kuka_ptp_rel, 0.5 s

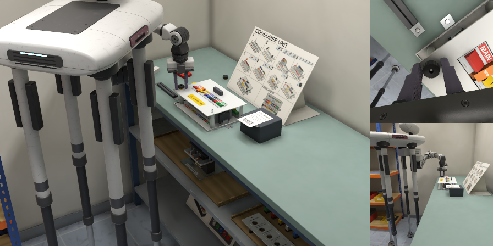R joints -41 108 81 143 72 80 -128, 478 -161 88, 0 0 -100, 43 -90 0, 31. Torso joints 613. Base. Camera -1425 -893 1077, 81 31 -50, 34 -94 -3

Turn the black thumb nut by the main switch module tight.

PTP_REL {A1 -0.10, A2 1.40, A3 0.26, A4 0.04, A5 -0.54, A6 -1.14, A7 -24.76}
GRIP(13.7)
